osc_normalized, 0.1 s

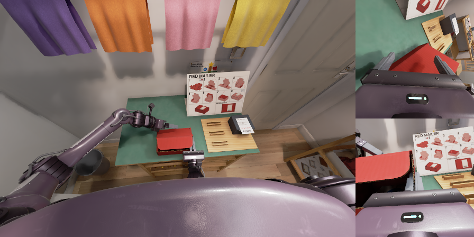R 403 -109 947, 100 -3 9, -3 -100 -4, 3. L 495 12 962, 17 -73 -67, -54 -63 55, 108. Base. Head -5 56. Camera 126 -6 1586, 55 -5 -83, -9 -100 0

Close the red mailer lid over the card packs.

[0.000, 0.000, 0.000, 0.000, 0.000, 0.000, 0.92, -0.030, 0.000, -0.025, 0.000, 0.000, 0.000, -0.96, 0.000, 0.000, 0.000, 0.000, 0.000]
